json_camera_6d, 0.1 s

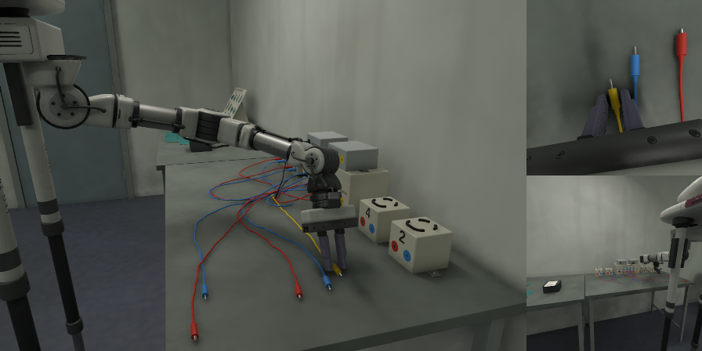R 154 189 763, 12 98 -13, -97 8 -24, 21. Base. Camera 1239, -1 -96 -29
{"arm": {"position": [0.154, 0.189, 0.763], "rotation": [0.227, -0.155, -0.961, -0.967, 0.085, -0.242], "gripper": 0.021}, "base": [0.000, 0.000, 0.000]}

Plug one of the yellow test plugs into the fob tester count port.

{"arm": {"position": [0.154, 0.191, 0.763], "rotation": [0.229, -0.153, -0.961, -0.966, 0.083, -0.243], "gripper": 0.000}, "base": [0.000, 0.000, 0.000]}
